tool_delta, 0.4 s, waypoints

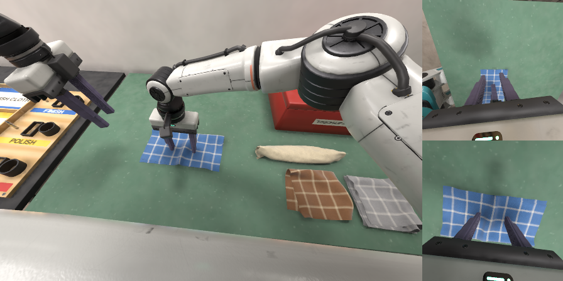R -102 454 293, 0 100 1, -99 0 13, 71. L -296 296 295, 19 98 6, -6 -6 100, 40. Base. Head 6 54. Camera 1268, 0 81 58, 100 0 0

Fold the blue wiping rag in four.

R500499504500501500494 L500500500 B500500500
